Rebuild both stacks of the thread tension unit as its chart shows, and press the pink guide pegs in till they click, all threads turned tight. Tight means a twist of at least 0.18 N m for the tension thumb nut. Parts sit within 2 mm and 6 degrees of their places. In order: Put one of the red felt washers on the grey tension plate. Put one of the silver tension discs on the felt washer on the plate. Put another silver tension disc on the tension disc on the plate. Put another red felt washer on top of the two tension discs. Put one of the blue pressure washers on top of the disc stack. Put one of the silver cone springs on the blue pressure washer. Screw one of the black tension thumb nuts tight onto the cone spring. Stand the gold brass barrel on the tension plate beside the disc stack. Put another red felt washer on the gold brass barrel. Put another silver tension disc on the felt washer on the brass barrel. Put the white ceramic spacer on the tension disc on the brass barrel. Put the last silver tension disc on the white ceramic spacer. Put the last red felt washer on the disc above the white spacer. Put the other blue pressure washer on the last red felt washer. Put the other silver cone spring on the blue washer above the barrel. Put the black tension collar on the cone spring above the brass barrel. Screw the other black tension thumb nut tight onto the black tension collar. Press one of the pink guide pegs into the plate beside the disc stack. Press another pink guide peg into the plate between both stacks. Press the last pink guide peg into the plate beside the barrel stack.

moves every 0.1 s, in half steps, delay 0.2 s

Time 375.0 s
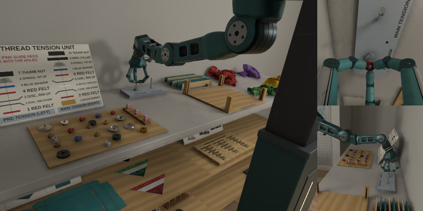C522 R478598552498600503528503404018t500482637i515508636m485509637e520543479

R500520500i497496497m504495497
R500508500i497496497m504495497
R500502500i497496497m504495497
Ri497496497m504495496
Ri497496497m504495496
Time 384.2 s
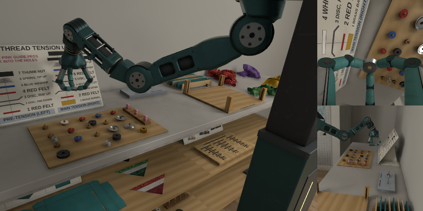C522 R426583463498600500551502414032t500474636i521512636m480512636e492556432

R555498596500512500500
R555500594502512500500
R555500594502512500500
R555500594502512500500
R555500596502512500500
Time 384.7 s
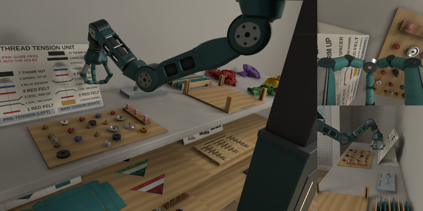C522 R441582489497600502541503409032t500474636i521512636m480512636e500559445

R555500596502512500500
R555500594502510500500
R555498594502510500500
R555498594500512500500
R555500594500510500500
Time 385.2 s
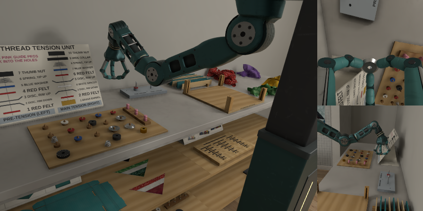C522 R455583514497600503531504405032t500475636i521512636m480512636e507557458

R555500596502510500500
R553500594502510500500
R553498594502508500500
R547504579504506500500
R533516555504504500500
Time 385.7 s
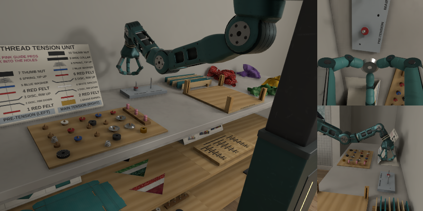C522 R469583537498600503523504403032t500475636i521512636m480512636e515548472

R517520530502502500500
R507510513
hold
Ri497497498m503497498
hold
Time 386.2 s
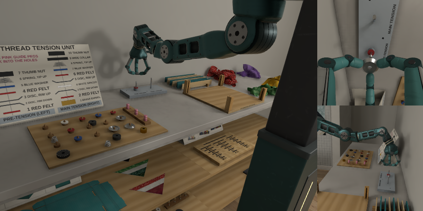C522 R478586552498600504519504402032t500475636i521512636m480512636e519540479

R498506498
R498520498
R498528498
R500530498i497497498m503497498
R500530498i497497498m503497498
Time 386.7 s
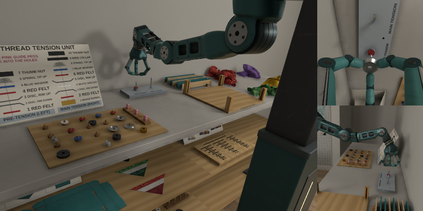C522 R478587552498600505519505402032t500475636i521512636m480512636e519541478

R500532500i497497498m503497498
R500528500i497497498m503497498
R500524500i497497498m503497498
R500524500i497497498m503497498
R500530500i497497498m503497498
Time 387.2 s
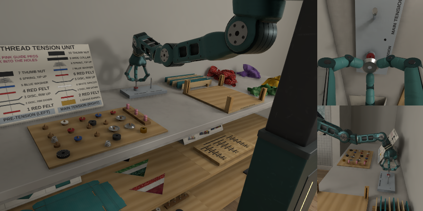C522 R478595552498600504519505402032t500475636i521512636m480512636e519543478

R500534500i497497498m503497498
R500536500i497497498m503497498
R500528500i497497498m503497498
R500516500i497497498m503497498
Ri497497498m503497498
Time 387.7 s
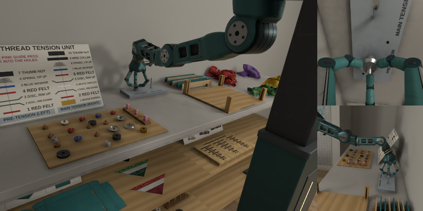C522 R478604552498600504519505402032t500475636i521512636m480512636e519544477

Ri497497498m503497498
Ri497497498m503497498
R500500500i497497498m503497498
Ri497497498m503497498
Rt500501500i499498499m501498499
Rt500499500i499500500m501500500
R500500500i501501500m499501500
Rt500498500i502501500m498501500
Rt500497500i503502500m497502500
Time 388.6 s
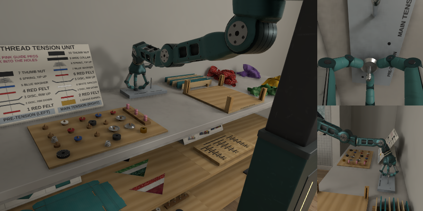C522 R478606552498600505519505402032t500475636i521512636m480512636e519544478

Rt500497500i503502500m497502500
Rt500495500i505503500m495503500
hold
Rm497502500
hold
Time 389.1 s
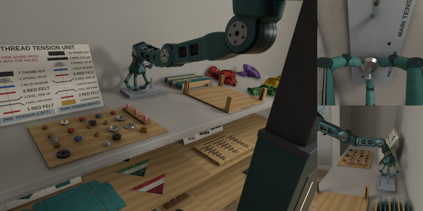C522 R478606552498600505519505402043t500469636i526515636m475514636e519543478

R500486500
R500460500t500500501
R500432500
R500412498
R498412482
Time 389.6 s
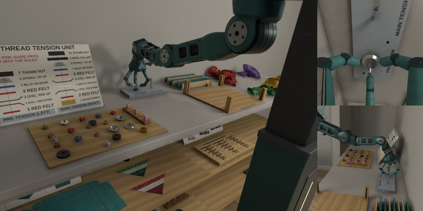C522 R478600552498600505519505402047t500468636i527516636m473516636e519544477

R497432451500500502500
R495458423500500502500
R495482405500500502500
R492496395500498502500
R493504391500496500500
